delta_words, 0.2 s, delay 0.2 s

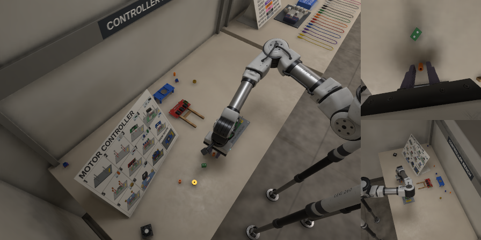R 176 878 413, 0 100 0, -82 0 58, 28. Base. Camera 900, 2 83 56, 100 -2 0

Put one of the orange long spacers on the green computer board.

R right 0 tipaway 0 close 28 B500500500
